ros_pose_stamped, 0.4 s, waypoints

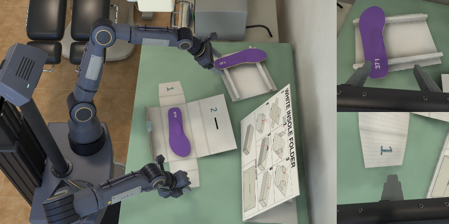R 498 -165 41, 49 17 -86, 81 28 52, 0. L 632 388 77, 64 4 -77, 7 -100 0, 85. Base. Camera 530 -840 1602, -6 54 -84, 100 3 -5
right_pose: {position: {x: 0.4984, y: -0.1653, z: 0.0412}, orientation: {x: 0.557, y: 0.786, z: 0.219, w: 0.156}}
right_gripper: {position: 0.0000}
left_pose: {position: {x: 0.6322, y: 0.3878, z: 0.0768}, orientation: {x: -0.939, y: -0.033, z: -0.342, w: 0.011}}
left_gripper: {position: 0.0852}
base: {forward: 0.0000, left: 0.0000, turn_left: 0.000}

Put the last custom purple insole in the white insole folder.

right_pose: {position: {x: 0.4984, y: -0.1655, z: 0.0412}, orientation: {x: 0.557, y: 0.786, z: 0.219, w: 0.155}}
right_gripper: {position: 0.0001}
left_pose: {position: {x: 0.6663, y: 0.4338, z: 0.0792}, orientation: {x: -0.923, y: -0.175, z: -0.336, w: 0.065}}
